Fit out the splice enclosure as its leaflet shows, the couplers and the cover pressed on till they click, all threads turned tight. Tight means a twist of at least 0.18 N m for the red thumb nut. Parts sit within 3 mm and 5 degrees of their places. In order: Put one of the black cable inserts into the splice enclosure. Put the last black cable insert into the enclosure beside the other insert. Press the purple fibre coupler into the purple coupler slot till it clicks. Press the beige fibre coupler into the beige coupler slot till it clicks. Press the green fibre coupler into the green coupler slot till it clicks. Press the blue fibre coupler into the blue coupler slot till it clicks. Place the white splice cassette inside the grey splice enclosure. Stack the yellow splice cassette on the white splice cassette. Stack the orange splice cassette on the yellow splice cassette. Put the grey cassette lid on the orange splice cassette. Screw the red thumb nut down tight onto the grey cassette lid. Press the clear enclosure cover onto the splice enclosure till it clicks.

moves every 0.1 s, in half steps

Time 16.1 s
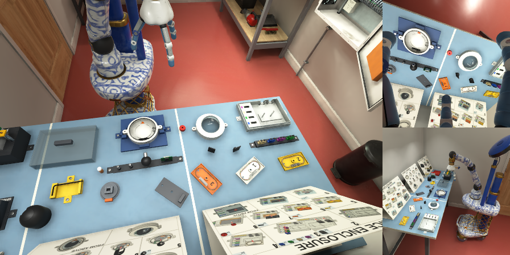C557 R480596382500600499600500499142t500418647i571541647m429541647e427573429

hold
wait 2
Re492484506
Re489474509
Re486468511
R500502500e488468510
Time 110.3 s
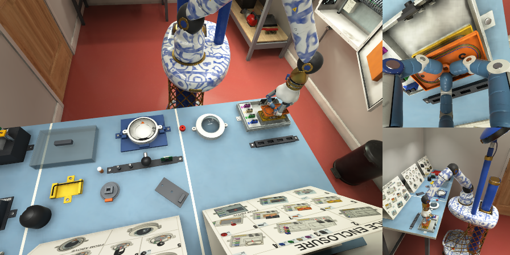C557 R602661373497600499567501426010t500485632i511508632m490506632e557542410

R500508500
R500510500
R498510501
R500512500t500502499i496498498m504499497
R500512500
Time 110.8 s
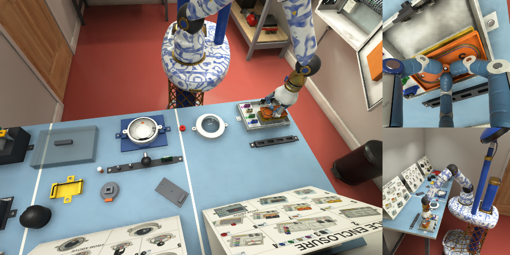C557 R602664373497600499567501426010t500486632i511508632m490506632e558544409

R500510500
R498510501
R500512500
R500512500
R499510498
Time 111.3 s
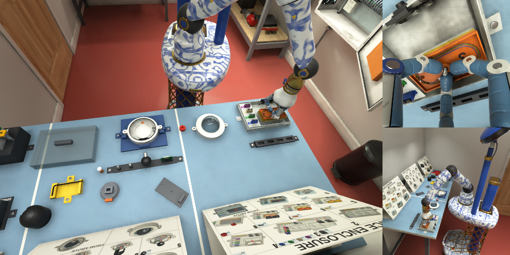C557 R602667373497600499567501426010t500486632i511508633m490506632e559545408

R499510498
R500508500
R500500500i496498497
Ri495497497m505498497
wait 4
Ri496498498m504498498
Rt500501500i499499499m502499499
R500502500t500499500i501500500m499500500
Ri501501500m499501500
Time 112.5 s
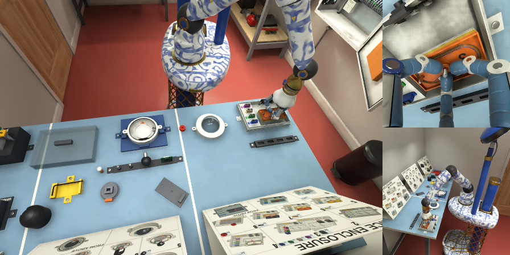C557 R602668373497600499567501426011t500485632i511508632m490506632e560546408

Rt500497500i502501500m498501500
Rt500497500i503502500m497502500
Rt500497500i504502500m496502500
Rt500499500m496502500
R500496500m496502500
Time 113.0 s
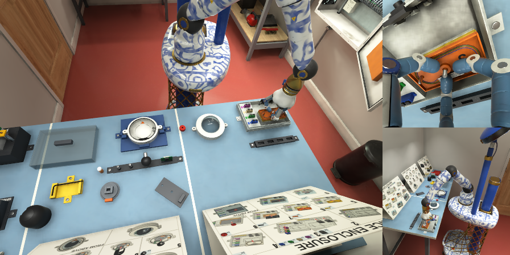C557 R602668373497600499567501426019t500482632i515510632m487508631e560546408

R500478500m497502501
R498462501
R498468501i501500500m499500501
Rt500499501i501499500
hold
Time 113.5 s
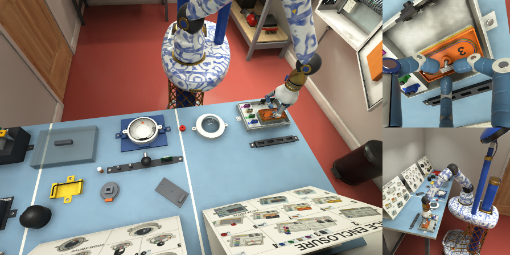C557 R602663374497600499567501426022t500481632i516510633m484510632e557543409

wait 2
Rt500493506i507504506m494504506
Rt500475514i523513515m477513515
Rt500458515i539522515m461522515
Rt500450507i545526507m455526507
Rt500462499i533519499m467519499
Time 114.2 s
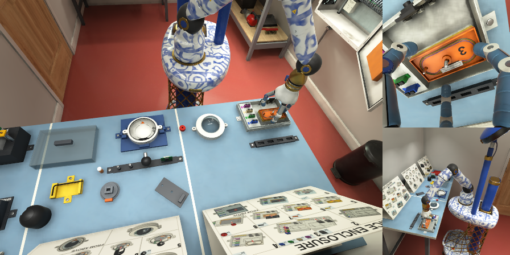C557 R602663373497600499567501426089t500447649i544525649m454526649e557543409

Rt500480497
Ri528517492
Ri532519490
Ri536522487
Ri540524484
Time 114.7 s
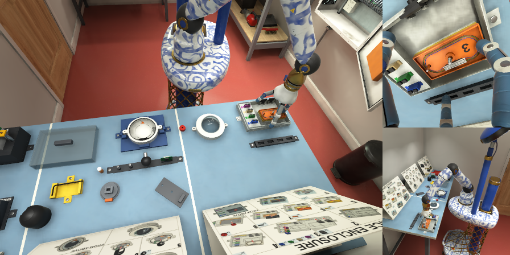C557 R600662373497600499567501426131t500418647i549528653m429541646e557543409

Rt500501500i539524483m501500500
R507492496500504500500t500511500i518511492m506497500
R499470486499510498500t500515500i511507493m510494500
R467456463499518498500t500514500i504503495m510494500
R426456436500526500500t500510500i492496499m510494500
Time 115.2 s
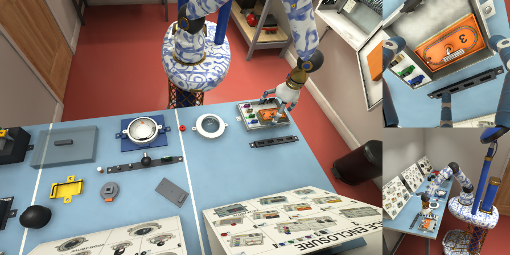C557 R599657370497600498562500421123t500433647i561535647m439535647e553540409

R406470417500532500500t500507500i491495500m510494500
R401486408500538500500t500505500i490495500m510494500
R398496408499540498500t500504500i490494500m510494500
R398500408499540498500t500505500i490494500m510494500
R399500409500540500500t500506500i490494500m510494500
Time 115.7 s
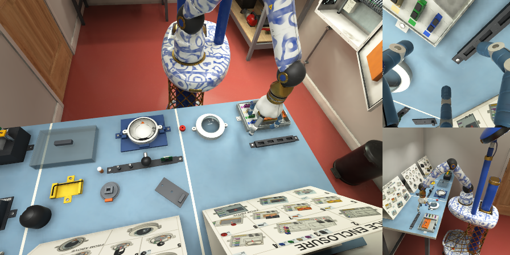C557 R573653347498600499533499406094t500442647i547527647m454526647e542537401

R398500408500544500500t500507500i490494500m510494500
R398500408499544498500t500508500i490494500m510494500
R398500411499544498500t500508500i489494500m511494500
R399500409498542501500t500509500i489494500m511494500
R399500409498542501500t500512500i489494500m511494500
